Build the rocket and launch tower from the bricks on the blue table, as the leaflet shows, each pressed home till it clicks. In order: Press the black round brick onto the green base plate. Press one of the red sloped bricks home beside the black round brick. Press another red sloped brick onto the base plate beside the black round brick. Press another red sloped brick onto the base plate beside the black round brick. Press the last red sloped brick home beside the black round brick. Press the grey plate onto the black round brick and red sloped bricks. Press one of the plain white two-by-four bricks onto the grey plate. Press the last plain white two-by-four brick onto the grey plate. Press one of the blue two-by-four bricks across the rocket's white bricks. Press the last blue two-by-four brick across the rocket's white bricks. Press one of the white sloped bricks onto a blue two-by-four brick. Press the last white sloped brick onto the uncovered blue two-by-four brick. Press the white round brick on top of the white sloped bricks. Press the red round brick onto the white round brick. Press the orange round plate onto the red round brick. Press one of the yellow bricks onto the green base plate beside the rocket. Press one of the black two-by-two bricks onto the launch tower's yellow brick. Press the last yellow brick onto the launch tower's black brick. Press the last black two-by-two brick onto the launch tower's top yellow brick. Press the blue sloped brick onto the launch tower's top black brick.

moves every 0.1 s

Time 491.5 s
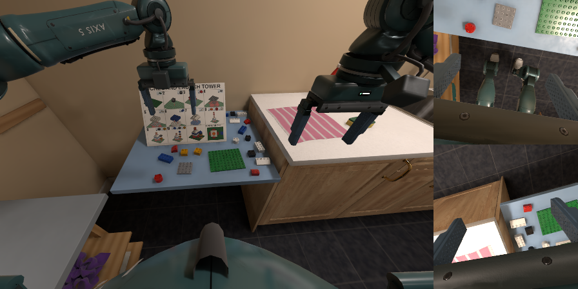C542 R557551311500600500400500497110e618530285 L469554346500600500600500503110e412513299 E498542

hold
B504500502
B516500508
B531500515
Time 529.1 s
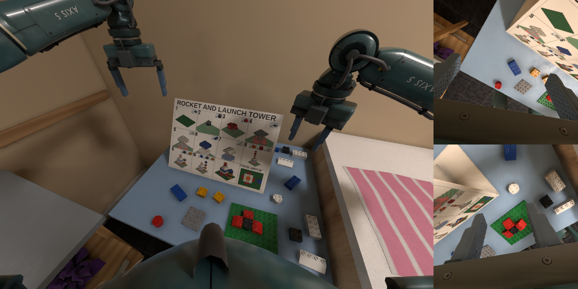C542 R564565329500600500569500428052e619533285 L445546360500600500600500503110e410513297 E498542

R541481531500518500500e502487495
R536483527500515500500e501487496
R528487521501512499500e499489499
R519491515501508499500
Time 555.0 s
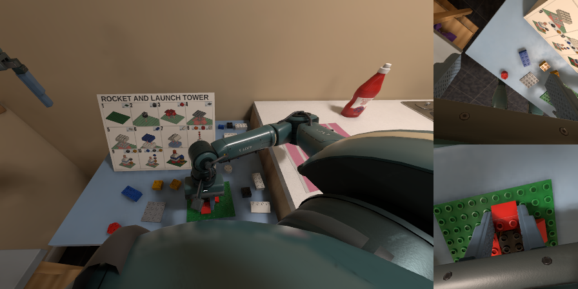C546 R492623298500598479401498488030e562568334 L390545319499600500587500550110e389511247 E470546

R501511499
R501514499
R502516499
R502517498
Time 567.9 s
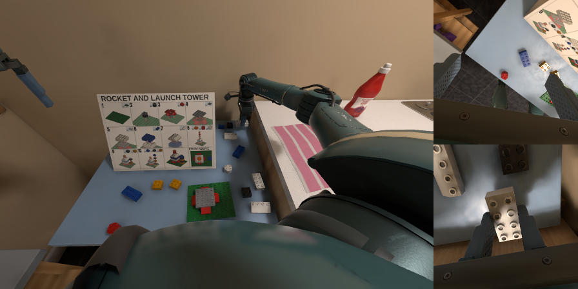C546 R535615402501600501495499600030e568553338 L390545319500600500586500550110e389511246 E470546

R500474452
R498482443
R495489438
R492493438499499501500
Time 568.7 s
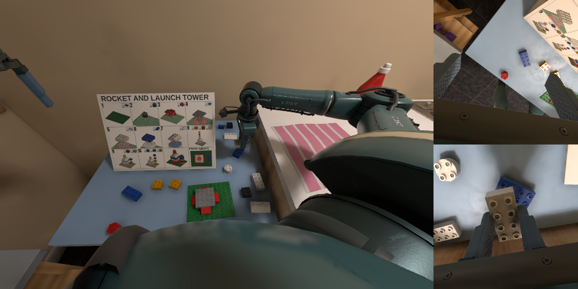C546 R527607355501600502493498600030e595548325 L390545319499600500586500550110e389511246 E470546

R472500443
R468500446499498500500
R464501448499498500500e475509516 L500500500
R462502451499498500500e466511519
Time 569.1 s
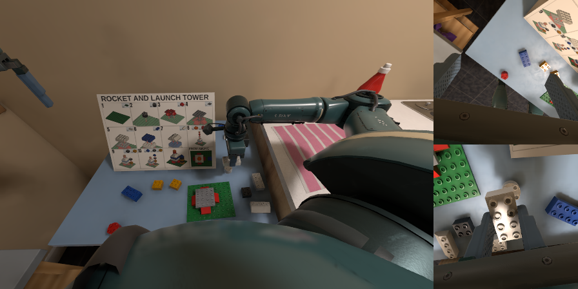C546 R513607333501600502491498600030e589551329 L390545319499600500587501550110e389511246 E470546

R459502453e457513521
R458504455500498500500
R460507460
R464510466
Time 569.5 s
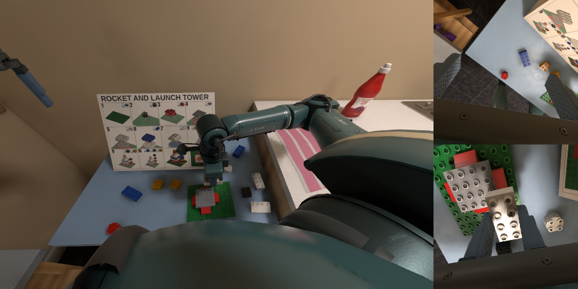C546 R496610315501600503489498599030e569557336 L390545319499600500586501550110e389511246 E470546

R474512477499499501500
R484513486
R493509494
hold
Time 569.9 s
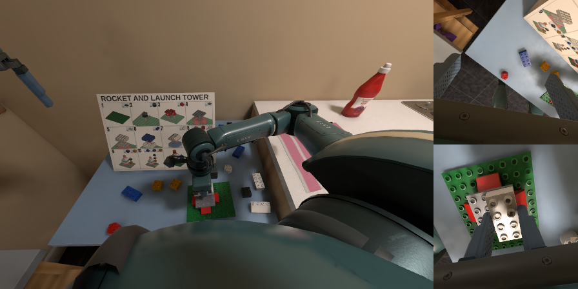C546 R490614310500600502488498599030e559562337 L390545319499600500586501550110e389511246 E470546

hold
hold
R501502500
R502504500500500499500
R502505500
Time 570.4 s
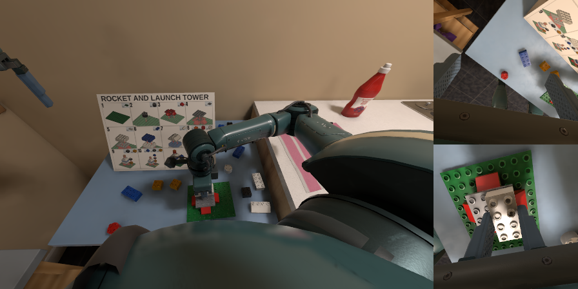C546 R491615310501600502488498599030e559562337 L390545319499600500587500550110e389511246 E470546

R501504500
R500505500
R500506500
R500508500
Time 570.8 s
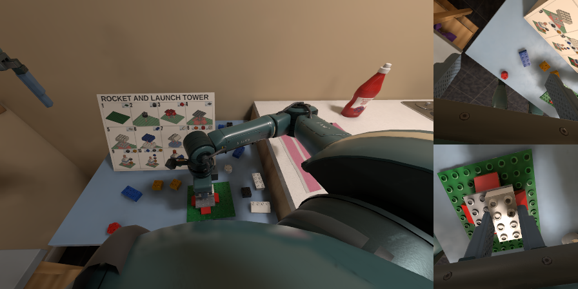C546 R491616310501600502488498599030e559563337 L390545319499600500586500550110e389511247 E470546

R501512499
R501516499
R502516499
R501510499
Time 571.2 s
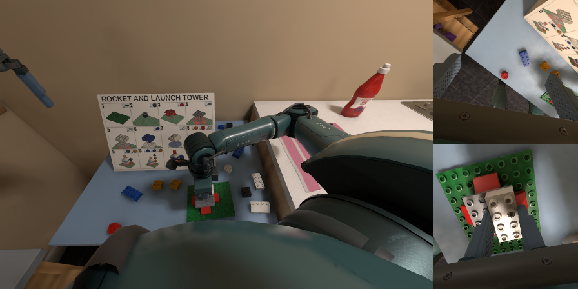C546 R491617310500600502488498599030e560563337 L390545319499600500586500550110e389511247 E470546

R500503500
R500501500
hold
hold
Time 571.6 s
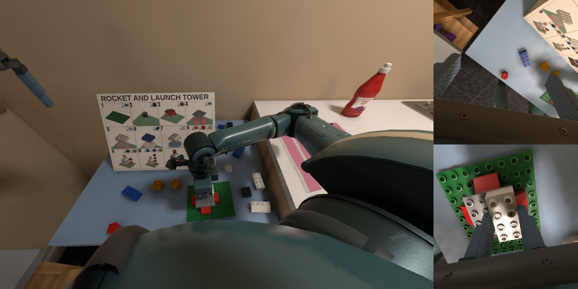C546 R491617310500600502488498599030e560563337 L390545319499600500586500550110e389511246 E470546

hold
R500501500500500499515
R500501500500500499512
hold
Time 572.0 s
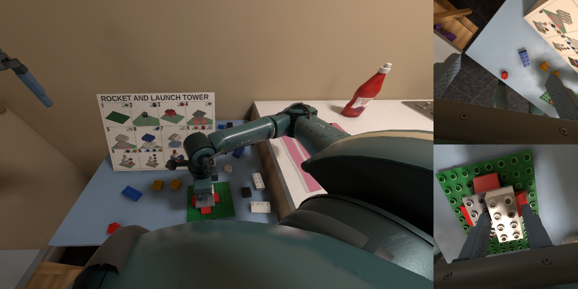C546 R491617310501600502488498599040e560563337 L390545319499600500586500550110e389511246 E470546

hold
R501498500
R501490500
R504481501500500500513
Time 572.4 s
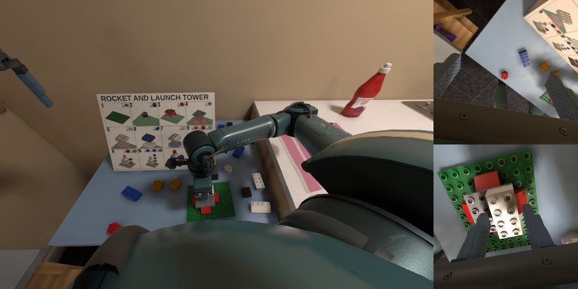C546 R491614310501600502488498599044e559563337 L390545319499600500587500550110e389511246 E470546

R516476504
R530477508499500500528
R542485512
R549494513499500500522
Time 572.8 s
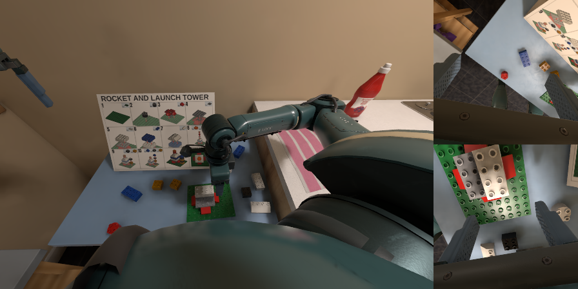C546 R504607314501600502488499599078e572556336 L390545319499600500587500550110e389511246 E470546

R552501513
R552504513
R552506514500500500500
R551508514
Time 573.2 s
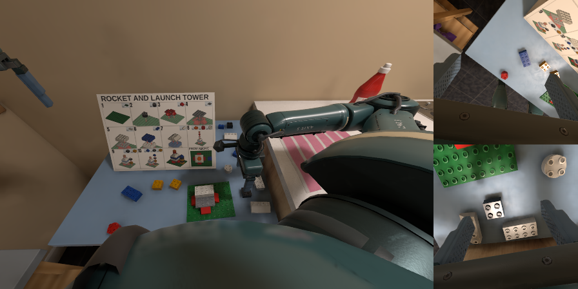C546 R523608319500600501488499599086e598549323 L390545319500600500587500550110e389511246 E470546

R545513512
R537518510499500500500
R523520507
R512519503
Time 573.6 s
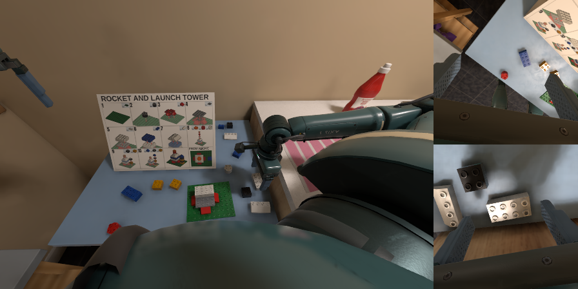C546 R539615323500600500488500599086e610542310 L390545319499600500587500550110e389511246 E470546

R504512501
hold
hold
hold
R501502502501500500500
